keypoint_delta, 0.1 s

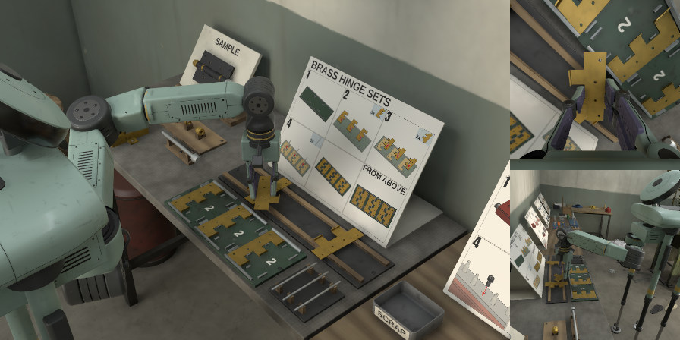R -28 962 1253, 0 100 1, -99 0 12, 32. Camera 1025, -3 59 81, 100 5 0

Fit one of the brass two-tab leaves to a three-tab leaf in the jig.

R473499500489500522510500477
